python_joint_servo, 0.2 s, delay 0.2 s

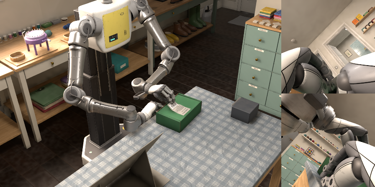R joints 20 38 -29 86 134 -58 -94, 541 -107 900, 10 78 -61, 7 61 79, 0, tips 18 44 134, 25 55 135, 6 53 135, -11 55 131. L joints 48 8 -92 81 -43 -98 104, 611 -90 981, 81 14 -56, -57 0 -82, 0, tips 18 -48 134, 24 -61 135, 6 -60 134, -11 -55 131. Torso joints 846. Base. Camera 1545 -1327 2059, -57 61 -55, 74 67 -4
right.servo_j([0.342, 0.664, -0.510, 1.494, 2.339, -1.007, -1.647])
right.gripper.move(0.000)
right.move_thumb(0.018, 0.044, 0.134)
right.move_index(0.025, 0.055, 0.135)
right.move_middle(0.006, 0.053, 0.135)
right.move_ring(-0.011, 0.055, 0.131)
left.servo_j([0.833, 0.146, -1.603, 1.414, -0.742, -1.716, 1.814])
left.gripper.move(0.000)
left.move_thumb(0.018, -0.048, 0.134)
left.move_index(0.024, -0.061, 0.135)
left.move_middle(0.006, -0.060, 0.134)
left.move_ring(-0.011, -0.055, 0.131)
torso.move(0.846)
base.move(0.000, 0.000, 0.000)

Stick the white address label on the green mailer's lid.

right.servo_j([0.343, 0.663, -0.509, 1.492, 2.339, -1.008, -1.648])
right.move_thumb(0.018, 0.047, 0.133)
right.move_index(0.024, 0.052, 0.134)
left.servo_j([0.850, 0.172, -1.360, 1.603, -0.311, -1.654, 1.600])
left.move_thumb(0.018, -0.047, 0.134)
left.move_index(0.024, -0.062, 0.135)
left.move_middle(0.006, -0.061, 0.134)
left.move_ring(-0.012, -0.056, 0.131)
